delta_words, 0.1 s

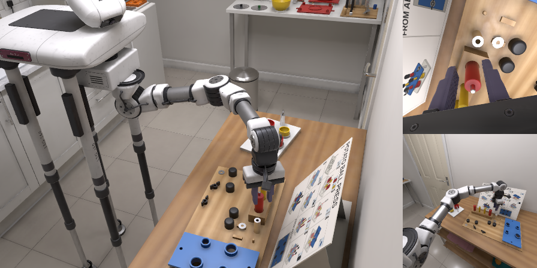R 133 833 817, 0 100 1, -98 0 -18, 34. Base. Camera 967, -3 58 81, 100 6 0

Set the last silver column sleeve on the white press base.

R left 15 down 36 near 20 cw 2 B500500500
